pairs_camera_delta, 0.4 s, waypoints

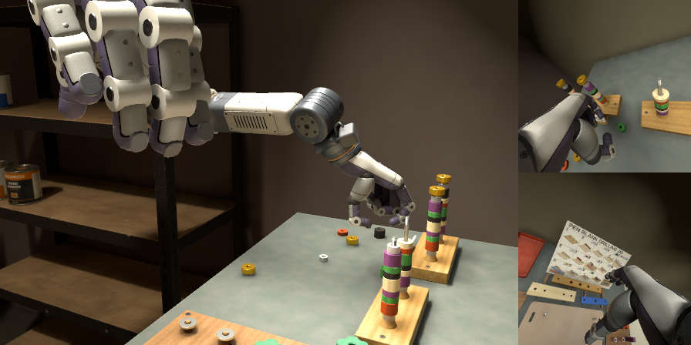R -73 -34 257, 0 97 25, 69 18 -70, 96, tips 15 -12 123, 21 106 124, 4 106 125, -13 107 122, -28 104 102. L 204 96 828, 2 99 15, -99 5 -16, 17, tips 17 -24 107, 17 -70 108, 7 -44 74, -10 -40 66, -21 -39 59. Camera 387, 0 -97 -25

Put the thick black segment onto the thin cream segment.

R: position x=+0 y=+0 z=+0 | L: position x=+36 y=+5 z=+162 rotation rx=+5.8 ry=-0.1 rz=+1.0 grip=+1 thumb thumb_x=+0 thumb_y=+0 thumb_z=+0 index index_x=+0 index_y=-1 index_z=-1 middle middle_x=+0 middle_y=+0 middle_z=+0 ring ring_x=+0 ring_y=+0 ring_z=+0 little little_x=+0 little_y=+0 little_z=+0
